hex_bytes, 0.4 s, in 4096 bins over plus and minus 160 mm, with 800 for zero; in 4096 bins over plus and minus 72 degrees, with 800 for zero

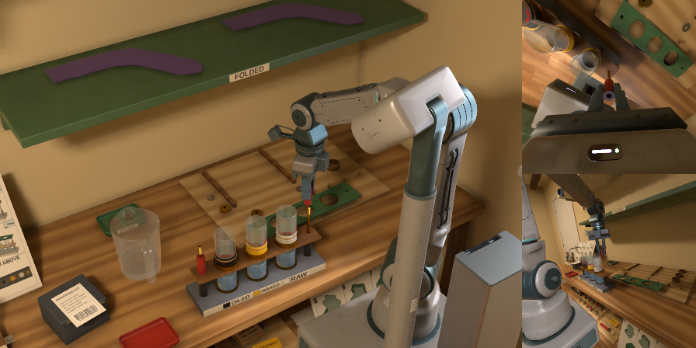R 99 1102 1398, 0 100 0, 33 0 94, 19. Base. Camera 1328, -1 60 80, 100 1 0

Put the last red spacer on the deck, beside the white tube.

7DE7FA863800800800E24800800800
